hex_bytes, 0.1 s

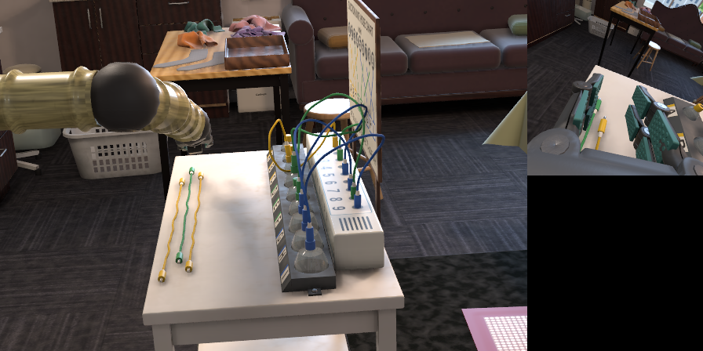R -203 604 2015, -6 41 91, 99 -6 9, 44. Base. Camera 1515, -2 33 94, 100 6 0

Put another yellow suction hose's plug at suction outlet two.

77D7F882A7D58738589C1800800800
